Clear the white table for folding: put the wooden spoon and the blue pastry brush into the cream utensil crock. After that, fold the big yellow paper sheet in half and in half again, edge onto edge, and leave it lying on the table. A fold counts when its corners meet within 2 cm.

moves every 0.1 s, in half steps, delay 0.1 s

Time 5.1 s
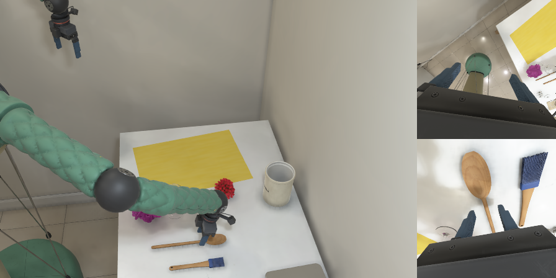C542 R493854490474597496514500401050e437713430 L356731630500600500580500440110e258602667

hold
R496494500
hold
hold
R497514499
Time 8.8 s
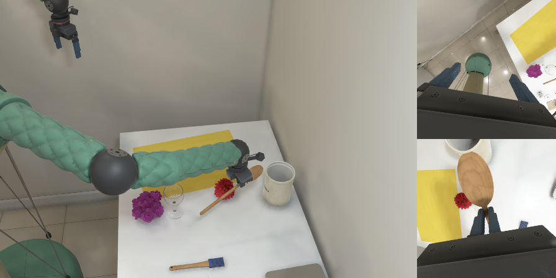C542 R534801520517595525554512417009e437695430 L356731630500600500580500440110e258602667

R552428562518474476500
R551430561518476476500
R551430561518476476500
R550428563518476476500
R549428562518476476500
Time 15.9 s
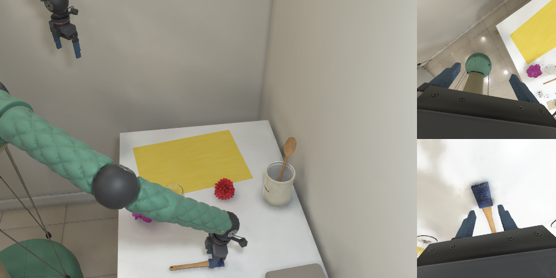C542 R502854466475597496514500401049e437708429 L356731630500600500580500440110e258602667

R497512499
R498528501
R497536499
R500528500
R497514499
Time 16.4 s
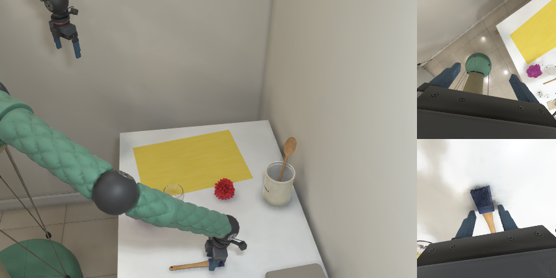C542 R502861466475597497514500401049e436716429 L356731630500600500580500440110e258602667

hold
hold
R497498499500500500460
R497498499500500500460
R497498499500500500460
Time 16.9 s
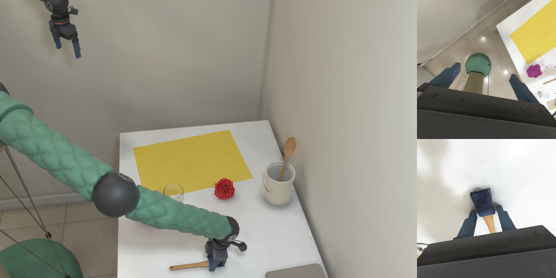C542 R502861466475597497514500401035e436717429 L356731630500600500580500440110e258602667

R496498498500500500490
R496498498500500500490
R496498498499500498490
hold
hold
R496498498500500500500
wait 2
R514486501499500498500
R537470504
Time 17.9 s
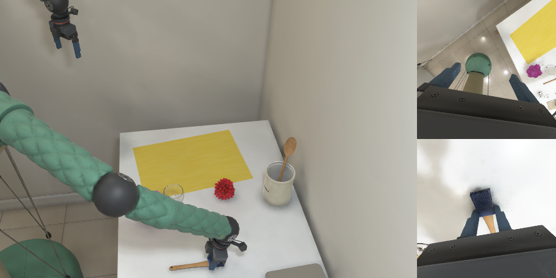C542 R503861466475597496514500401035e436717429 L356731630500600500580500440110e258602667

R563450510500500496500
R578440511500500493500
R589432514500500493500
R591430514500500493500
R588430516502500492500
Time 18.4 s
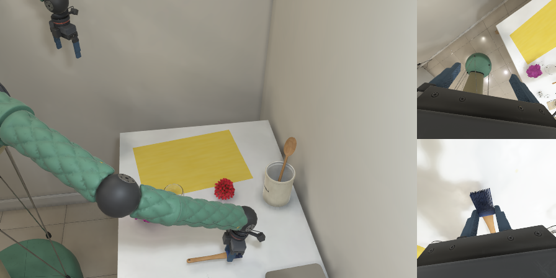C542 R521849469478598497514500401035e437719431 L356731630500600500580500440110e258602667

R585428520500502488500
R580426530500502484500
R574422540500504477500
R562418552499508470500
R554416561500510463500
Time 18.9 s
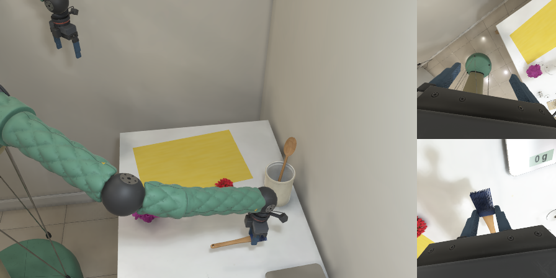C542 R545829478495600497510498401035e439721435 L356731630500600500580500440110e258602667

R541420564499510462500
R538420566500510461500
R535422565500510463500
R535422565500510463500
R533424566500510463500
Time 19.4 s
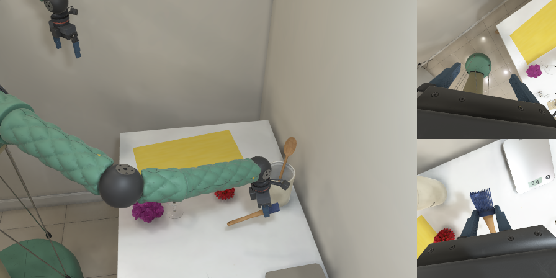C542 R554812493524597495501495400035e439713434 L356731630500600500580500440110e258602667

R533424566500510461500
R532422564500510461500
R532418564500510461500
R531420563500512463500
R532420564499512462500e516556539
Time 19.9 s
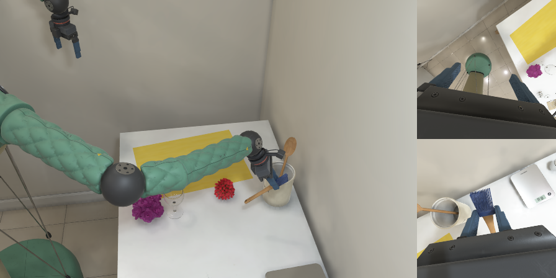C542 R564793510554584491490496401035e440712435 L356731630500600500580500440110e258602667

R534424568499510462500e515568547
R536430571498508460500e520574558
R539448579498508460500
R543462586496506461500
R543484591495504464500
